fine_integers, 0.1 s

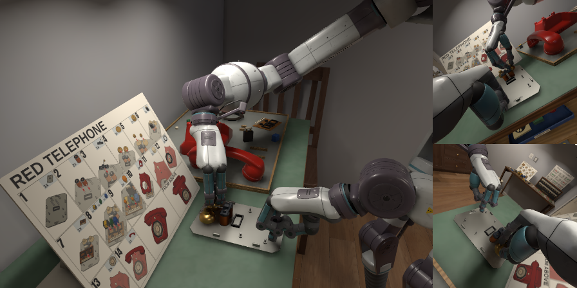R 712 -70 51, 0 4 -100, 31 95 4, 6, tips 20 43 153, 34 69 154, 8 70 153. L 624 79 24, 20 -18 -96, -75 60 -27, 0, tips 30 -54 100, 25 -62 154, 8 -54 93. Base. Camera 924 523 503, -31 -84 -44, -94 34 1
71150,-7020,5113,-4852,-30966,-625,637,1966,4272,15291,3358,6935,15421,848,6964,15332,62402,7916,2374,-13005,27141,-3769,0,2959,-5419,9990,2537,-6226,15432,836,-5397,9334,0,0,0

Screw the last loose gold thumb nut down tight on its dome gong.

71254,-6757,5013,-10605,-29705,-629,0,2313,5418,14912,3250,6444,15249,848,6564,15232,62448,7961,1649,-13032,27173,-3616,0,2960,-5507,10008,2340,-6915,15529,834,-5396,9324,-2,29,-2
